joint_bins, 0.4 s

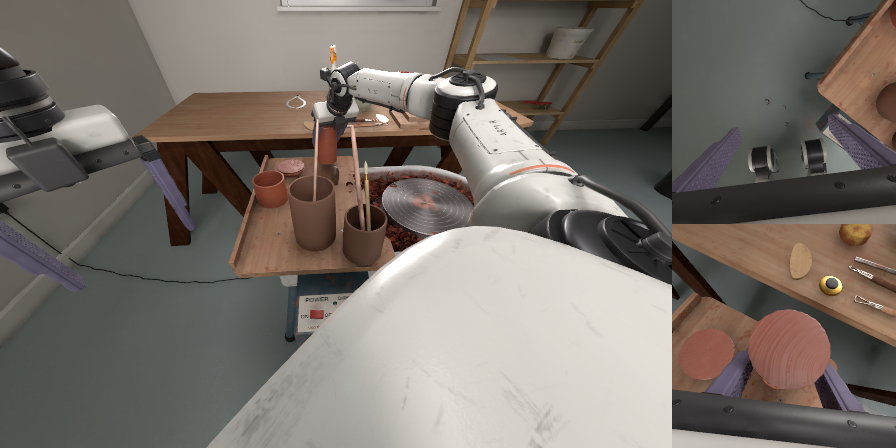R joints 100 57 -107 50 -92 53 -160, 663 -618 96, 53 -24 -81, -41 -91 0, 71. L joints 113 3 -92 70 111 -97 68, 467 -29 196, 0 0 -100, 0 -100 0, 128. Torso joints 65. Camera 125 -62 437, 47 -54 -70, -75 -66 0

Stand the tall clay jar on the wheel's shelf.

117 120 130 116 133 120 123 131 128 128 128 128 128 128 128 255 128
